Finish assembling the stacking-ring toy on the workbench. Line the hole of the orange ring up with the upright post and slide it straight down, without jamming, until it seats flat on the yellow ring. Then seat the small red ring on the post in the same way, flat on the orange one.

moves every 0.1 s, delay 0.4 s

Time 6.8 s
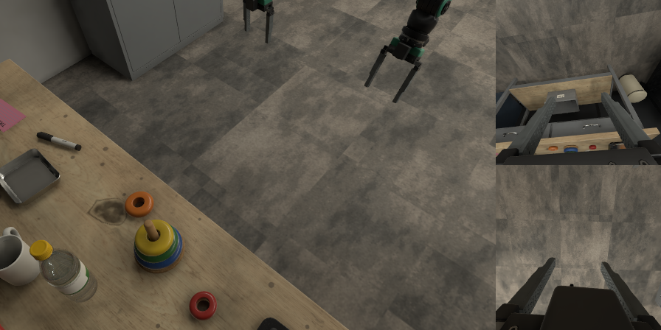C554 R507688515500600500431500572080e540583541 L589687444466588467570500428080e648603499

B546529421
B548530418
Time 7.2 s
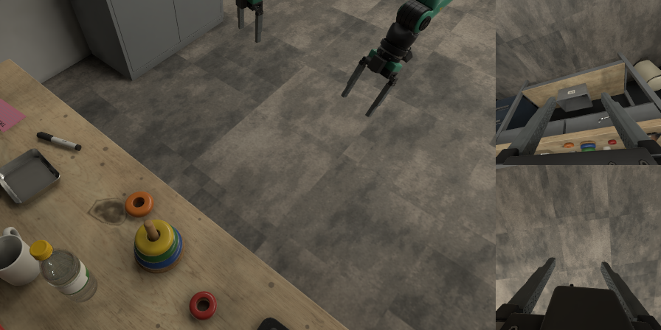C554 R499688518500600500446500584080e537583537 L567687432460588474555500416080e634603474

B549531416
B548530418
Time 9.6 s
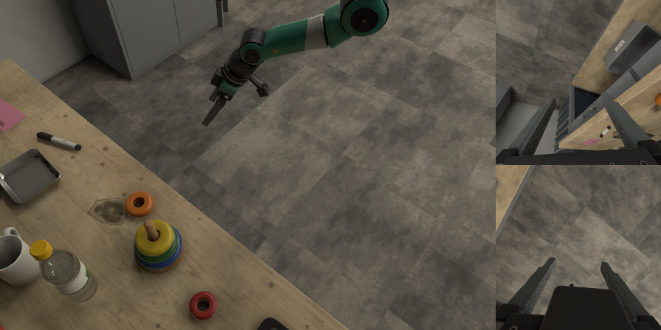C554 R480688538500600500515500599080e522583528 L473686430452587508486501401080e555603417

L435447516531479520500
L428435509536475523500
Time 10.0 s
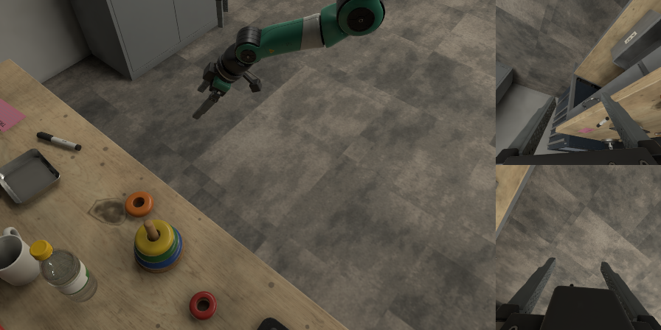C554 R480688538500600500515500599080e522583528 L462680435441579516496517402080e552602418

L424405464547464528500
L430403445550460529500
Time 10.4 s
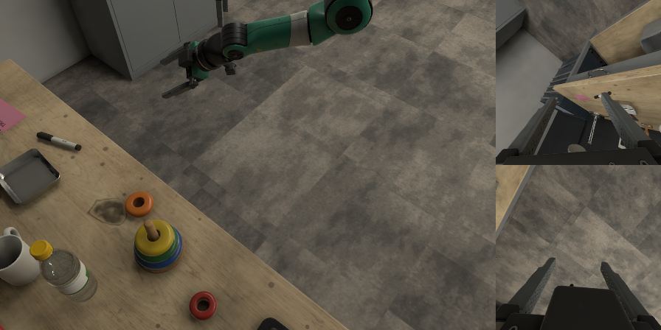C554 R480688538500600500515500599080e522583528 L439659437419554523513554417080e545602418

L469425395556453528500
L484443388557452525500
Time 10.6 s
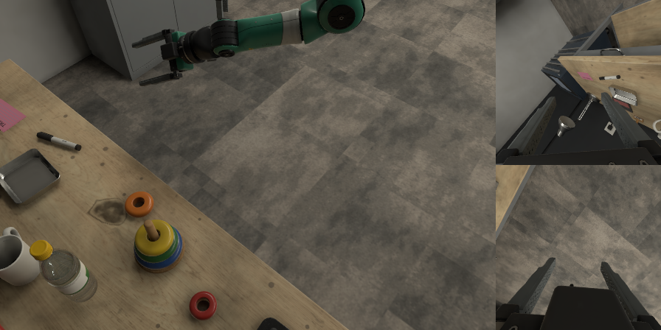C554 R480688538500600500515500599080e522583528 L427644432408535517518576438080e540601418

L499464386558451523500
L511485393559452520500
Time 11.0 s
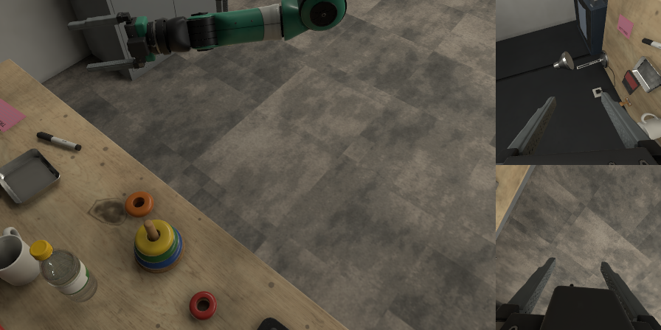C554 R480688538500600500515500599080e522583528 L412617403402504481505600500080e531598416

L530534441555458510500
L530540460553462508500
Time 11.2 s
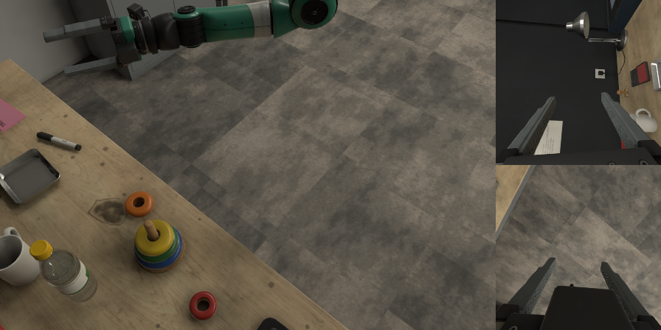C554 R480688538500600500515500599080e522583528 L412610385410503457488594531080e526596415

L527542479550466505500
L524541495547470502500
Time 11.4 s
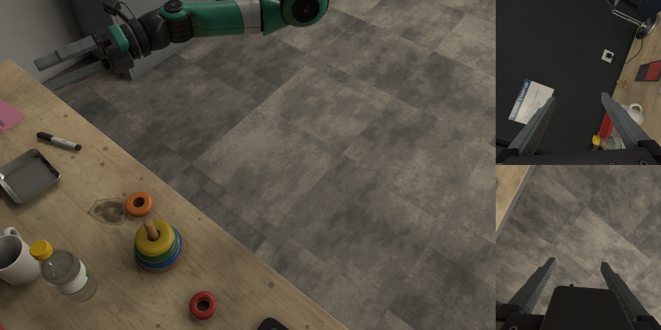C554 R480688538500600500515500599080e522583528 L415611369423512438468578554080e521594414

L521537507543474500500
L517531516538478499500
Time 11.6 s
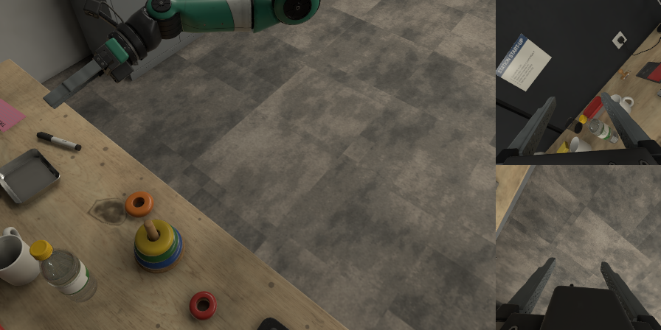C554 R480688538500600500515500599080e522583528 L420616360437528428451557565080e518592412

L514524521533482498500
L511518522528486497500
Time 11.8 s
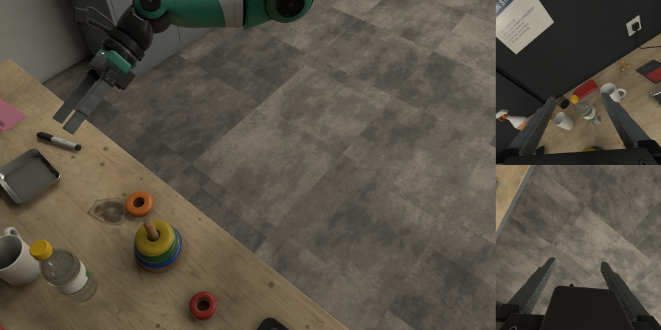C554 R480688538500600500515500599080e522583528 L424623356449546427436537568080e514590411

L508513521523490497500
L506509517518493498500
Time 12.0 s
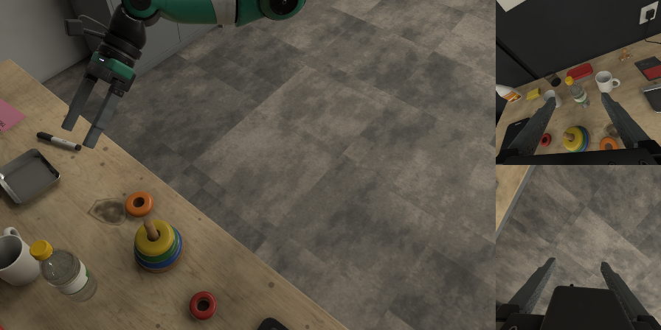C554 R480688538500600500515500599080e522583528 L427629357459562434427521565080e511588409

L504505512512495499500
hold
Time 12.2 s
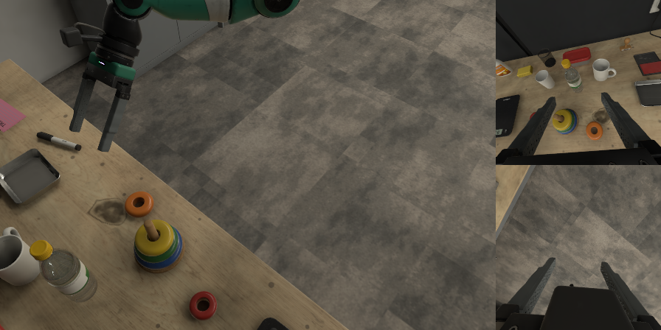C554 R480688538500600500515500599080e522583528 L429633361465574442421510560080e509586408

L501501503503499499500
hold
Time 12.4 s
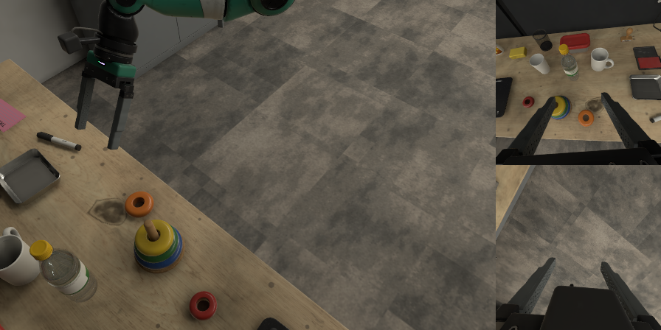C554 R480688538500600500515500599080e522583528 L431635364469581450418504557080e508585407

hold
hold
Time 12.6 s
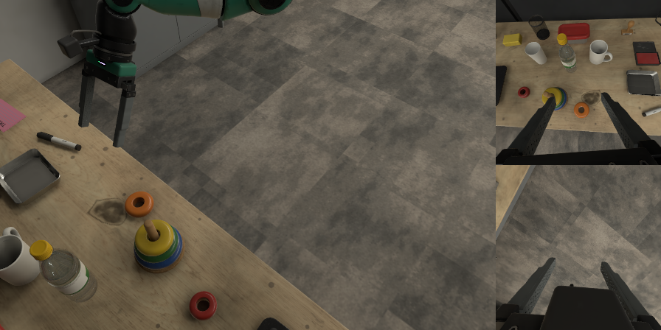C554 R480688538500600500515500599080e522583528 L431636366471584455416500554080e508584407

R500501500e500501500
R500504500e500504500 L499504500
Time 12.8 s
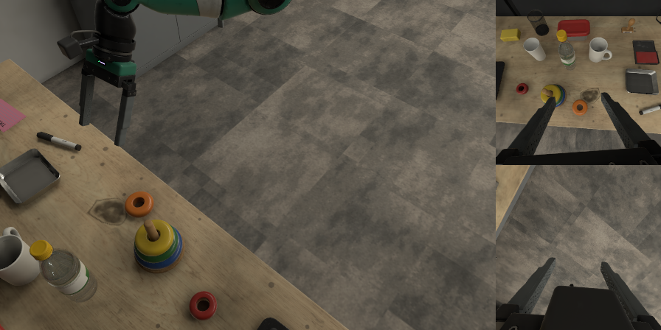C554 R480688538500600500515500599080e522583528 L431636366472585456416500554080e507584407

R500509500e500509500 L499509500e500509500
R500516500e500516500 L500516500e500516500
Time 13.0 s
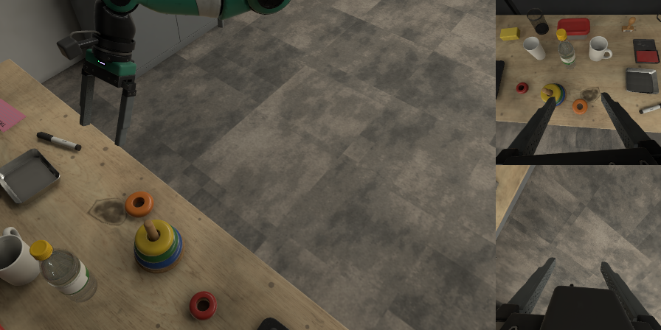C554 R480688538500600500515500599080e522583528 L431636366472585456416500554080e507584407

R500523500e498520501 L500522500e500523500
R500529500e495522501 L500529500e501527500
R499535500e495524501 L500534500e500530500
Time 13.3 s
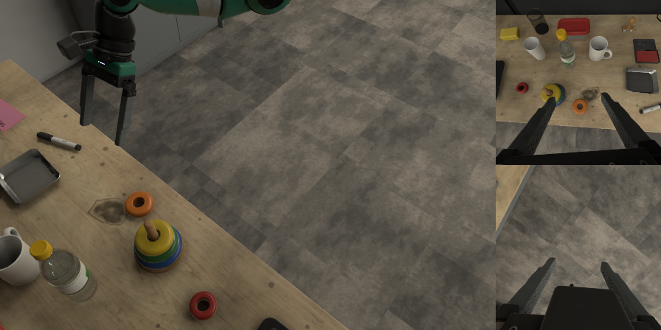C554 R480688538500600500515500599080e522584528 L431637366472585456416500554080e507585407

R499537500e497528501 L500536500e500531500
R499535500e499529500 L500534500e500531500
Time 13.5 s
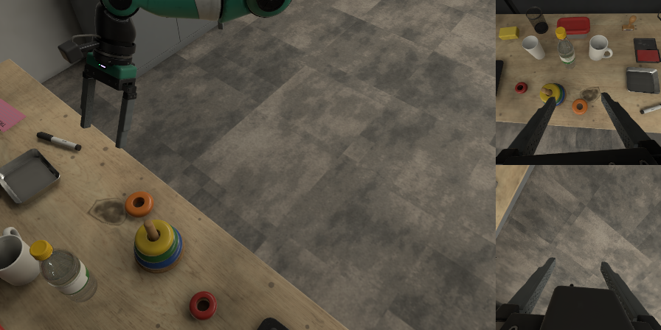C554 R480691538500600500515500599080e521587528 L431639366472585456416500554080e507588407

R499534500e500531500 L500533500e500531500
R498532501e500530500 L500531500e500531500
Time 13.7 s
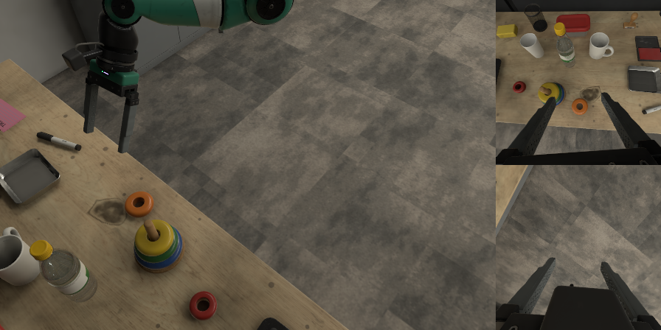C554 R480695538500600500515500599080e520591528 L431644366472585456416500554080e507593407

R499532501e500531500 L500531500e500531500
R499531501e500530500 L500530500e501531500
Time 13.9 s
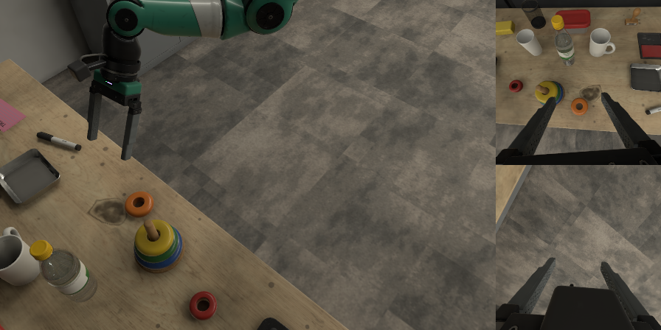C554 R480701538499600500515500599080e520596528 L431650366472585456416500554080e507598407

R499533500e501531500 L500532500e501531500
R498532500e500531500 L500531500e500531500
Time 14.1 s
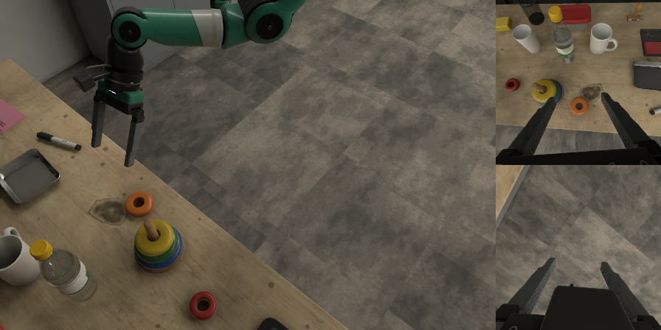C554 R480706538499600500515500599080e520601528 L431655366472585456416500554080e507603407

R499532500e500531500 L500531500e500531500
R499532500e500531500 L500530500e500531500
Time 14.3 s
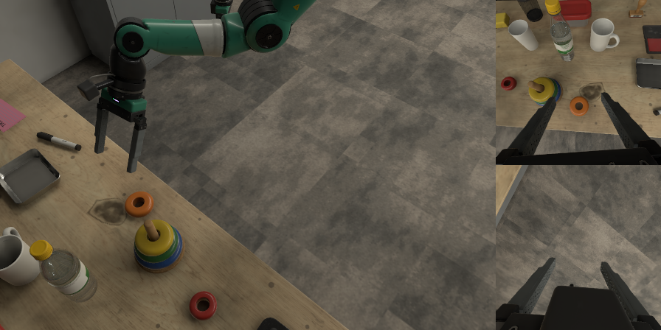C554 R480711538499600500515500599080e520606528 L431660366472585456416500554080e507608407

R498532500e500531500 L500531500e500531500
R499533500e501531500 L500532500e500531500
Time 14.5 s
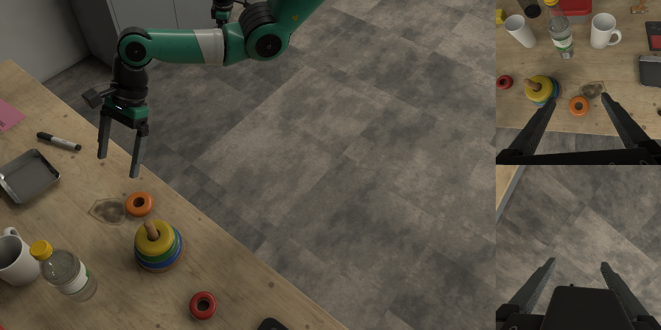C554 R480716538499600500515500599080e520611528 L431665366472585456416500554080e507613407

R499533500e501531500 L500532500e500531500
R499532501e501531500 L500531500e500531500
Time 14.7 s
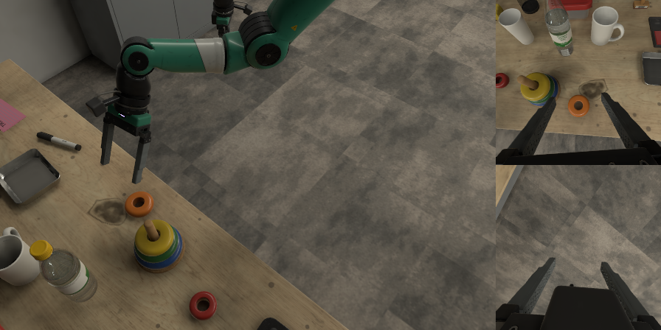C554 R480721538499600500515500599080e520616528 L431670366472585456416500554080e507618407

R499531501e500530500 L500529500e500531500
R499527501e501532500 L500526500e500531500
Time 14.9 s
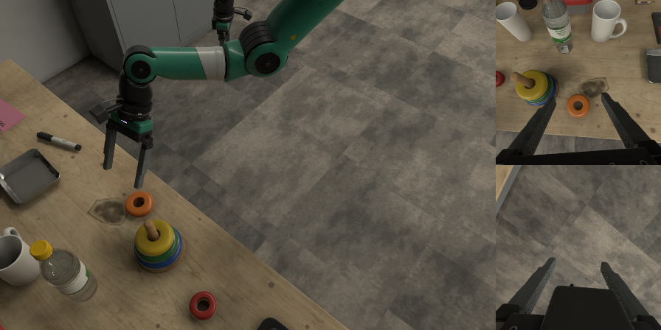C554 R480726538499600500515500599080e520621528 L431675366472585456416500554080e507623407

R499522500e506532498 L500521500e500527500
R499515500e506524498 L500514500e500519500
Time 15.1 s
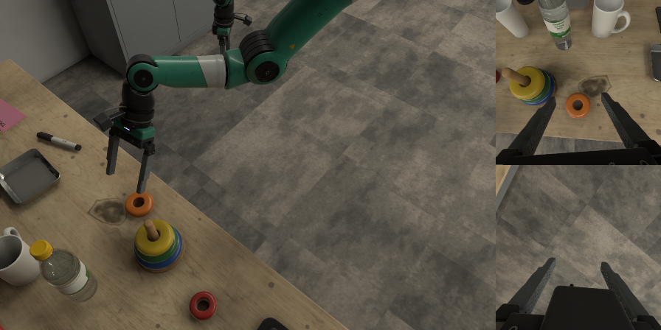C554 R480731538499600500515500599080e520626528 L431680366472585456416500554080e507628407

hold
hold
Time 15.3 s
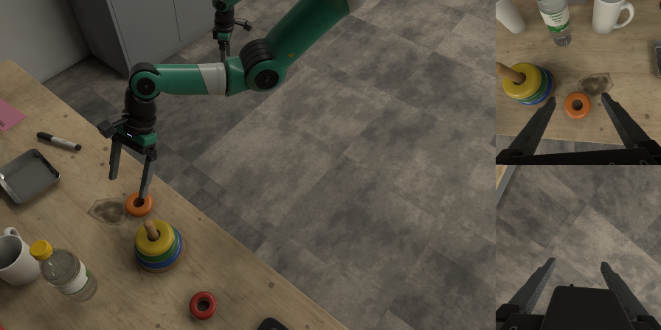C554 R480736538499600500515500599080e520631528 L431685366472585456416500554080e507633407

hold
hold
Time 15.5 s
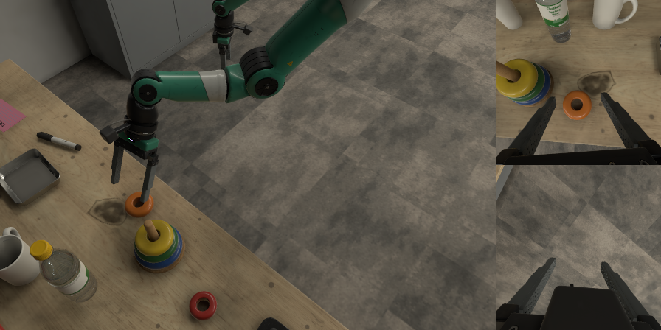C554 R480740538500600500515500599080e521635528 L431688366472585456416500554080e507636407

L502507500
L504515499
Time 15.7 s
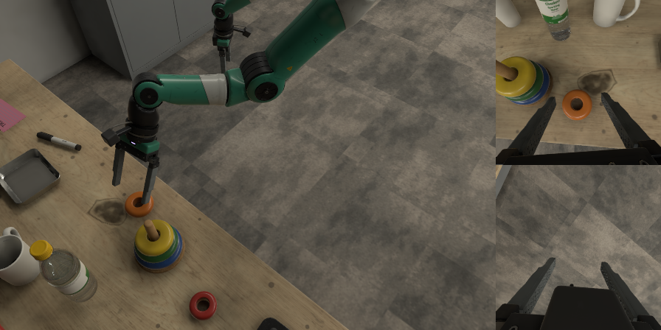C554 R479741538500600500515500599080e522637528 L431689366472585456416500554080e507637407

L505528499
L505537499
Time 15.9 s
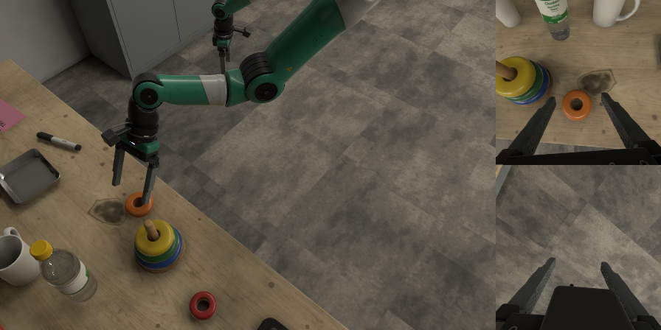C554 R479741538500600500515500599080e522637528 L431689366472585456416500554080e507637407

L504536500
L502528500
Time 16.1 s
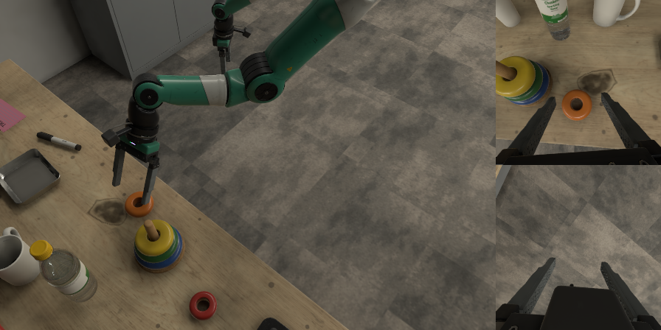C554 R479741538500600500515500599080e522637528 L432691366472585456416500554080e508638407

L501516500
hold
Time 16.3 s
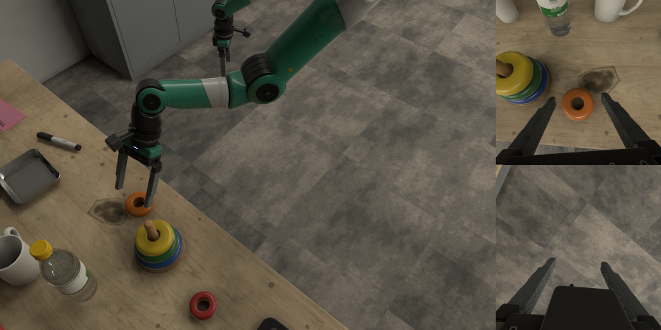C554 R480741538500600500515500599080e522637528 L432696366472585456416500554080e508638407

hold
L501501500500500500460
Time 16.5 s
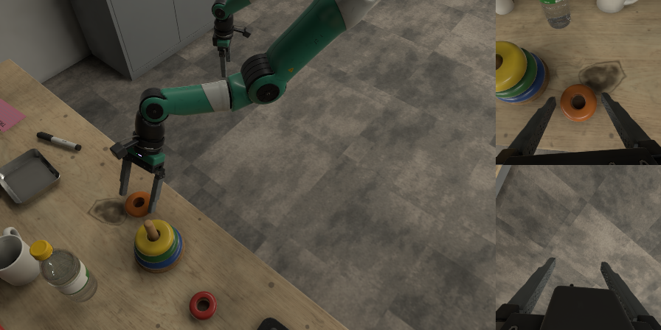C554 R480741538500600500515500599080e522637528 L433701366472585456416500554080e508638407

L500501500500500500460
L500501500500500500460
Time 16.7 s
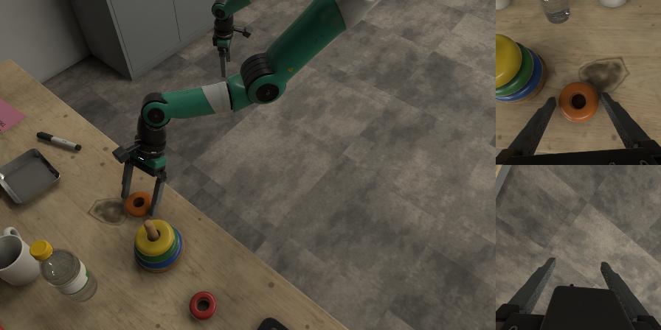C554 R480741538500600500515500599080e522637528 L433703366472585456416500554080e508638407

hold
hold
hold
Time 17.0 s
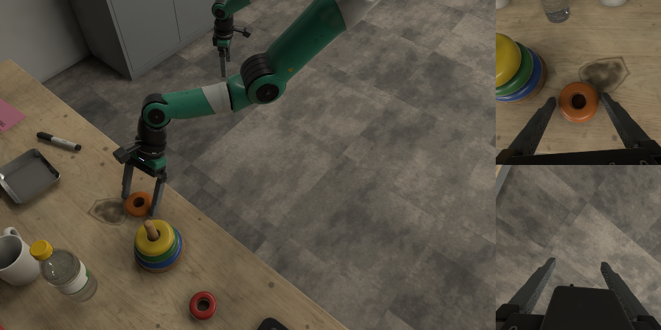C554 R480741538500600500515500599080e522637528 L433703366472585456416500554080e508638407

hold
L500500500500500500460
L500500500500500500490
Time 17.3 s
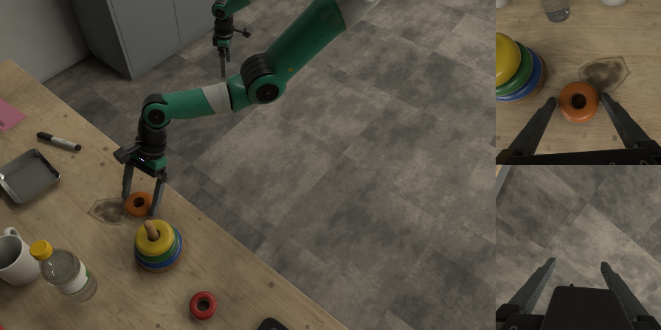C554 R480741538500600500515500599080e522637528 L433703366472585456416500554080e508638407

L500500500500500500490
L500500500500500500490
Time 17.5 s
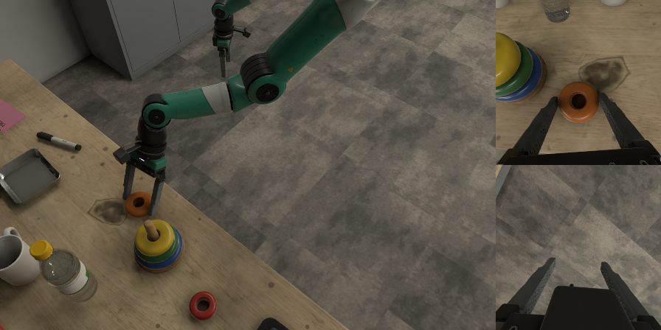C554 R480741538500600500515500599080e522637528 L433703366472585456416500554069e508638407

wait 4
L500494500
L500486500
L501472499
L502458497500499500500
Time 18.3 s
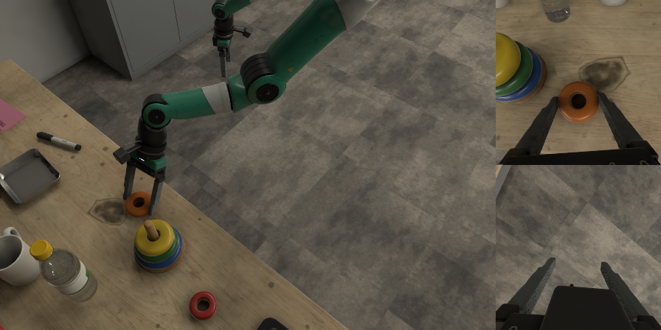C554 R480741538500600500515500599080e522637528 L433703366472585456416500554069e508638407

L504446491500498500500
L508439485500496500500
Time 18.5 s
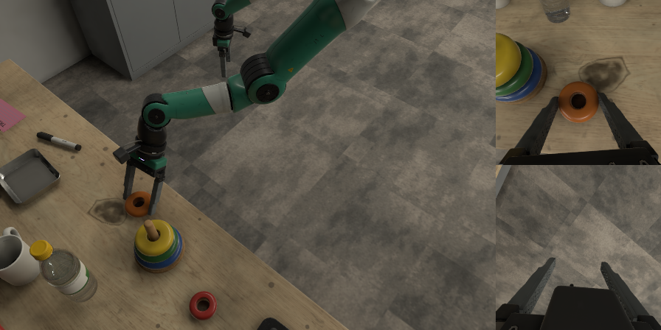C554 R480741538500600500515500599080e522637528 L433702366472585456416500554069e508638407

L513437477500494500500
L517440470500492500500
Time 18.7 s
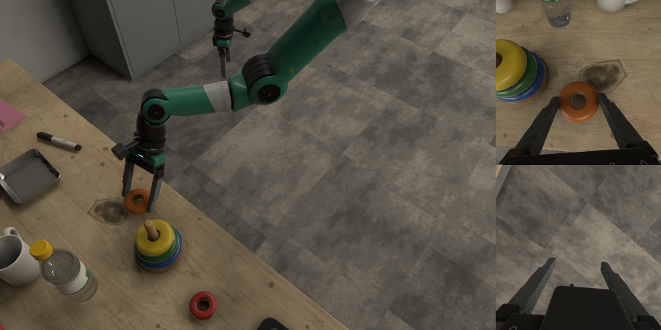C554 R480741538500600500515500599080e522637528 L433696366472585456416500554069e509639407

L522449462500490499500
L525460455500489499500
